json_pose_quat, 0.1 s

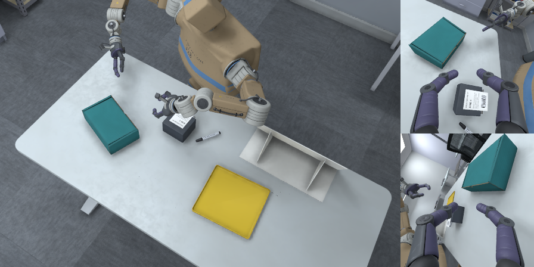R 440 -164 144, 37 88 -28, 28 -39 -88, 35, tips 0 -26 146, 0 25 147. L 426 170 257, 13 -71 -69, -80 -49 35, 35, tips 0 26 146, 0 -25 147. Base. Camera 884 1025 1602, -33 -41 -85, -82 57 5
{"right": {"position": [0.440, -0.164, 0.144], "rotation": [0.551, -0.800, -0.008, -0.239], "gripper": 0.035, "thumb": [0.000, -0.026, 0.146], "index": [0.000, 0.025, 0.147]}, "left": {"position": [0.426, 0.170, 0.257], "rotation": [0.319, 0.833, -0.389, 0.230], "gripper": 0.035, "thumb": [0.000, 0.026, 0.146], "index": [0.000, -0.025, 0.147]}, "base": [0.000, 0.000, 0.000]}

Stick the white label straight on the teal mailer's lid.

{"right": {"position": [0.440, -0.193, 0.145], "rotation": [0.614, -0.767, 0.051, -0.181], "gripper": 0.034, "index": [0.000, 0.025, 0.146]}, "left": {"position": [0.391, 0.200, 0.285], "rotation": [0.360, 0.820, -0.397, 0.200]}}
